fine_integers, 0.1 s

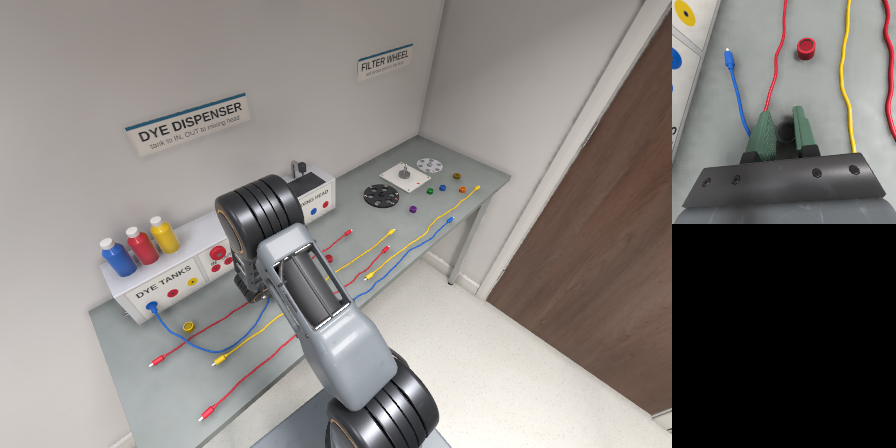R 505 -114 27, 27 -72 -64, -94 -34 -2, 24. Base. Camera 5 117 747, 57 -43 -70, -60 -80 0
50502,-11376,2652,20273,-14381,9576,2399,0,0,0

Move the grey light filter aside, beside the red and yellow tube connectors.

50498,-11367,3351,20278,-14377,9586,2053,-14,0,2
